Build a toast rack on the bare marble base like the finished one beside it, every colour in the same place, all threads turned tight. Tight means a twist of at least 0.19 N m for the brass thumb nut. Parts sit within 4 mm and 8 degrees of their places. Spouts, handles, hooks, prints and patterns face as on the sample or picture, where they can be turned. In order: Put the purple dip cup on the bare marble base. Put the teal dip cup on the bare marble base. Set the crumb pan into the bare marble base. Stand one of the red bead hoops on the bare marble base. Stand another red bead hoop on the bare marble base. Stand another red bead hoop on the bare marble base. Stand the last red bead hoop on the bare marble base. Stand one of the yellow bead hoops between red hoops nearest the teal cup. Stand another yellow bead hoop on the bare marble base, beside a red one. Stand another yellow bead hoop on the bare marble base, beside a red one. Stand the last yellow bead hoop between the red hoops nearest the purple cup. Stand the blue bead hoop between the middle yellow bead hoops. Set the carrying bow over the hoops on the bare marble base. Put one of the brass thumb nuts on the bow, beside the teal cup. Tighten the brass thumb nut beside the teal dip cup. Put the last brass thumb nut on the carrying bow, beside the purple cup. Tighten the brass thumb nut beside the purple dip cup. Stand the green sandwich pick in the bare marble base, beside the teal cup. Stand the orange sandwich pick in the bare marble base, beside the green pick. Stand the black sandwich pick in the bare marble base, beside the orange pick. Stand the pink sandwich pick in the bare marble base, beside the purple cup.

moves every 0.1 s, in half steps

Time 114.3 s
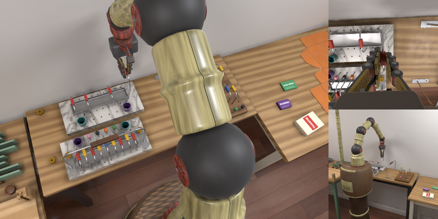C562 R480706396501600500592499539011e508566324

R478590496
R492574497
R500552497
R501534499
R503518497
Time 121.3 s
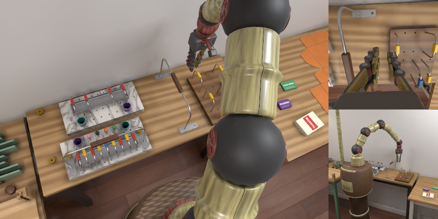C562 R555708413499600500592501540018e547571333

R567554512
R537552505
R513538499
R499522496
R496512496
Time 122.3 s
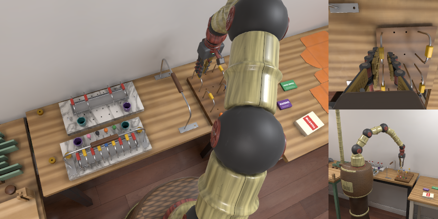C562 R565721415500600500592500540018e552580339

hold
R497496497
R495494497
hold
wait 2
R496510496
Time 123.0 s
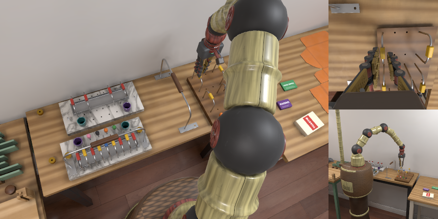C562 R564720415500600500592500540018e552580338

R496522496
R496530496
R499528499
R499522496
R499512496500500500482
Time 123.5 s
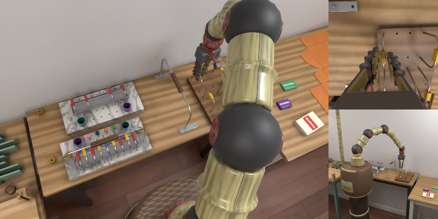C562 R564728415500600500592500540018e552584341

R497502497
R497500497
hold
hold
hold
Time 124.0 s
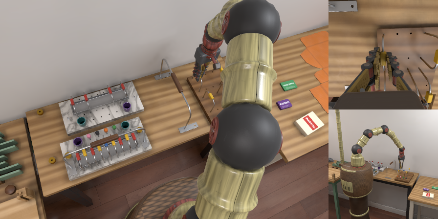C562 R564729415500600500592500540012e552585341

hold
hold
hold
R499480496
R499462496
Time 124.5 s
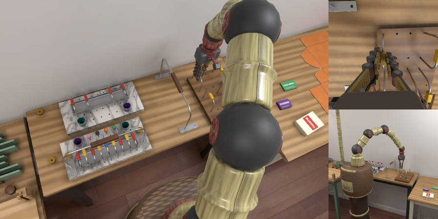C562 R564728415500600500592500540011e552584341

R497442497
R497432497
R495416497
R492400497
R481390493
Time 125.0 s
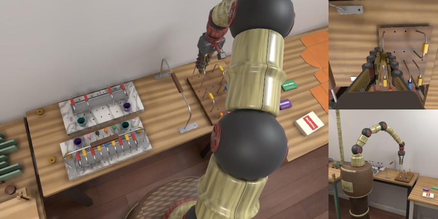C562 R563710415500600500592500540011e551573334

R468390488
R448398484
R433408482
R418424477
R407440474
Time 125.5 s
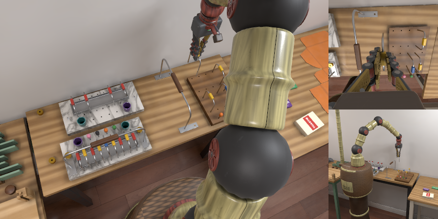C562 R549685411500600500592500540011e543558323

R397460469499502501500
R394474469
R391488466
R390494467
R390500467
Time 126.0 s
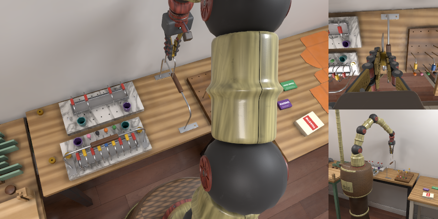C562 R522680403500600500592500539011e531552316

R391500468
R391502468
R393500467
R393500467
R394500469
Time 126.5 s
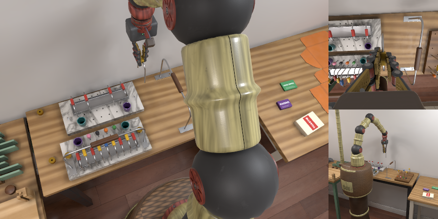C562 R494681395501600500592500539011e518551313

R394500469
R394500469
R394502469
R394506469
R397512469
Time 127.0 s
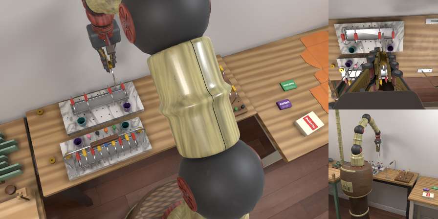C562 R465683387501600500592500539011e505554310

R398518470
R404532471
R408544472
R421564474
R433578479
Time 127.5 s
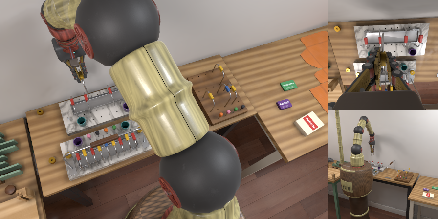C562 R440693380501600499592499539011e491562312

R451590485
R468592488
R485582492
R496566496
R501544499
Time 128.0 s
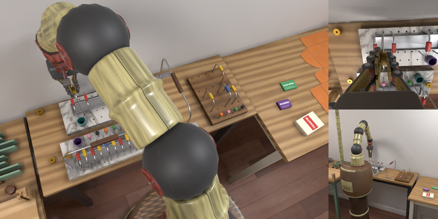C562 R431715377500600499592500539011e481576317

R506528497
R504516499
R503510497
hold
hold
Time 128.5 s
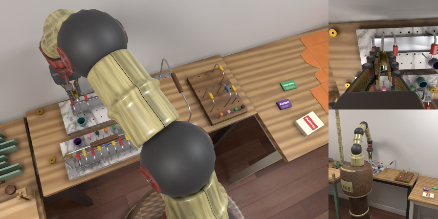C562 R431720377500600499592500539011e480579318

hold
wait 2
R506496500
R508496500
hold
hold
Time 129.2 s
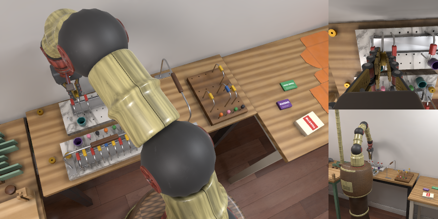C562 R432720377500600499592500539011e481579318

hold
R503498497
hold
R503500497
R503500497
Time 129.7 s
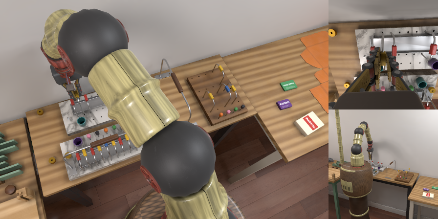C562 R432721377500600499592500539011e481579318

R503500497
hold
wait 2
R501498499
hold
R501502499
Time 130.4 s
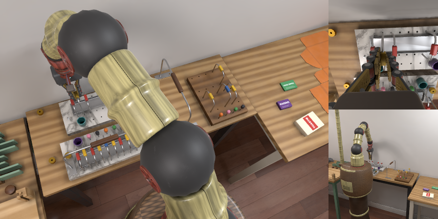C562 R432722377500600500592500539011e480579319

R503504497
R503508497
R503508497
R503508497
R504506499
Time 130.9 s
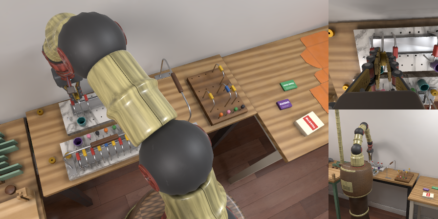C562 R432725377500600500592500539011e480581319

R504506499501502501500
R504506499
R504508499501500501500
R504508499
R503506497499500501510
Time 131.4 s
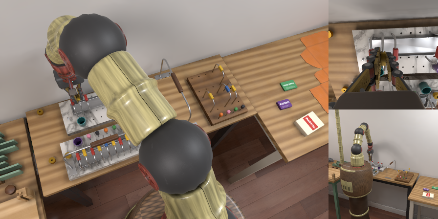C562 R432728377499600500592501539011e480583320

R501500499500500500507
hold
hold
R503496497
hold
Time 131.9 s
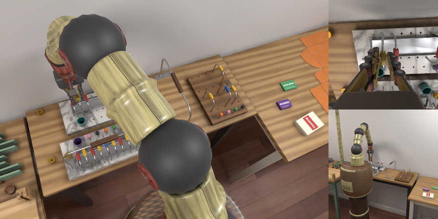C562 R432728377499600500592501539018e479583320

hold
hold
hold
hold
R503480497
R504460499
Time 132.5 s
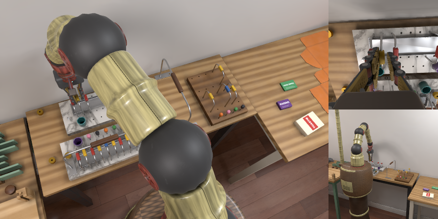C562 R432726377499600500592501539018e480582320

R511434501
R527418500
R552416501
R578426503
R597446507
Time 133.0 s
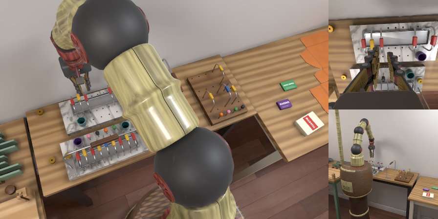C562 R444708378498600500592501539018e489568315

R606460507
R610476506
R613484506
R614490505
R614494505
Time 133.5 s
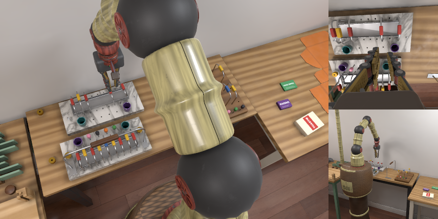C562 R473703380498600500592502539018e505559314

R614498505
R616498506
R614498508
R613496506500498497500
R614498505
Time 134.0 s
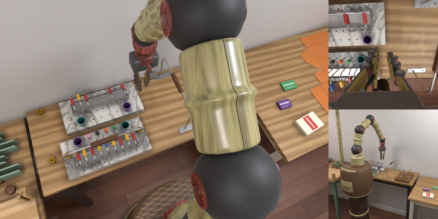C562 R502703382498600500592501540018e519556314

R614498505
R616498506
R614498505
R614498505
R614498505
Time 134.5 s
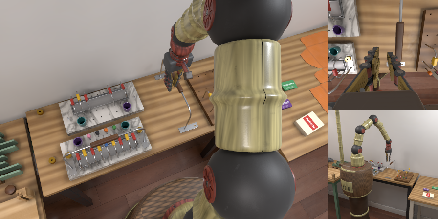C562 R531703384498600500592501540018e534555315

R613498506500500497500
R613500506
R613506506
R612512505
R607522506
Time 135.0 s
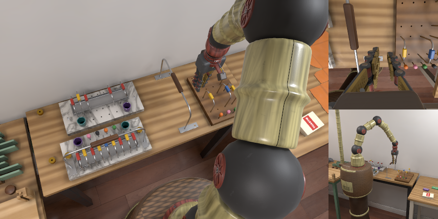C562 R560705386499600500592501540018e548557317

R600532504
R581546503
R558552502
R530548500
R510536499
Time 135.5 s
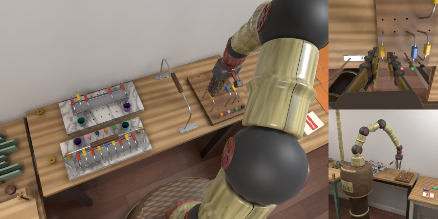C562 R576718387499600499592501540018e559566324

R500520497
R497512497
hold
hold
hold
hold
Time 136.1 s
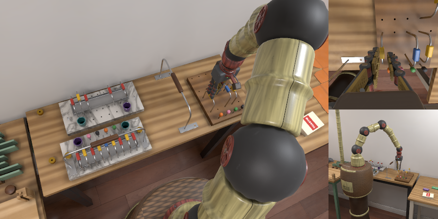C562 R576720387500600500592500540018e559569325

hold
hold
R496496496
R493496495
hold
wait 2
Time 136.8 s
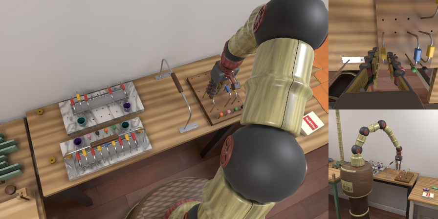C562 R576720387500600500592500540018e559568325

R499510496
R499522496
R497530497
R499528499
R497522497
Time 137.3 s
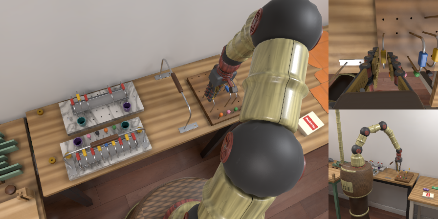C562 R576727387500600500592501540018e560572328

R499512499501500499482
R499504499
hold
hold
hold
